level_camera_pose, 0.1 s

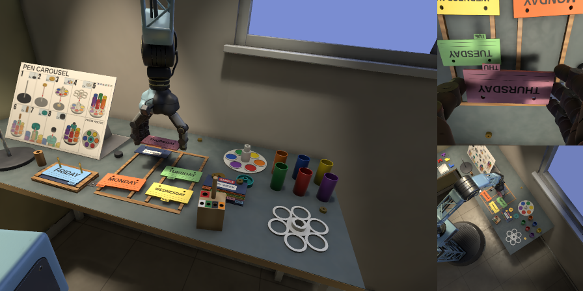R -159 359 665, 0 100 1, -97 -1 26, 126, tips 0 -77 176, 30 72 178, 0 72 178, -30 72 178. Camera 1268, 4 48 88, 100 -9 0
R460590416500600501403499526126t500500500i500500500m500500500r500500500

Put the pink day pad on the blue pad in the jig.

R447590412499600501403499526111t500508501i500496500m500496500r500496500
